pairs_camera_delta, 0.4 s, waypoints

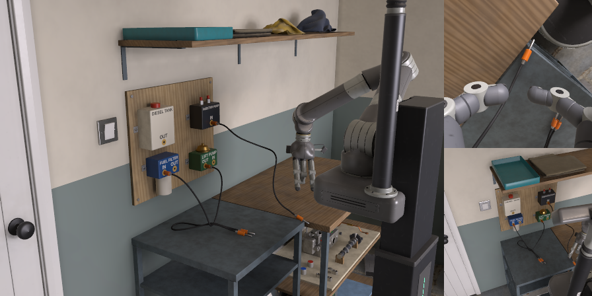R 324 139 1916, -3 97 23, 0 23 -97, 22, tips 0 -24 158, 30 125 157, 0 22 160, -30 124 157. Camera 1600, -1 -97 -26

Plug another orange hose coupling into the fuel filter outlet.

position x=-5 y=+126 z=+9 rotation rx=-0.4 ry=+24.4 rz=+8.9 grip=-1 thumb thumb_x=+0 thumb_y=+0 thumb_z=-1 index index_x=+0 index_y=+0 index_z=+0 middle middle_x=+0 middle_y=+0 middle_z=+0 ring ring_x=+0 ring_y=+0 ring_z=+0
